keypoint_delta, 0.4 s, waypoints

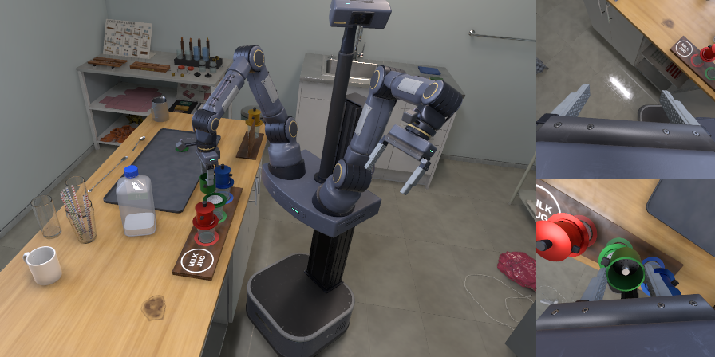R -171 799 1143, 0 100 0, -44 0 90, 56. L 328 522 787, -47 83 -30, -54 0 84, 110. Base. Camera 992, 3 57 82, 100 -6 0

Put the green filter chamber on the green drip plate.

R525497490500500503502500495 L500500500501500500501500500
